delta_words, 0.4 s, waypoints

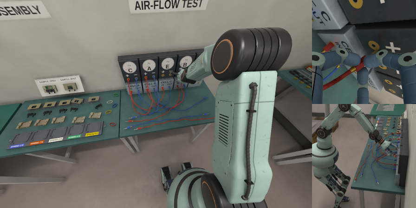R 195 530 655, 4 62 78, 72 -56 41, 10, tips 0 -14 133, 8 4 132, -15 6 132. Base. Head -10 54. Camera 693, 0 81 59, 100 0 0

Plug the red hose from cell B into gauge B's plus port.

R left 3 up 3 away 8 tipaway 13 ccw 2 tipleft 7 close 10t500509493i499499500m511493492 B501500500 E499499
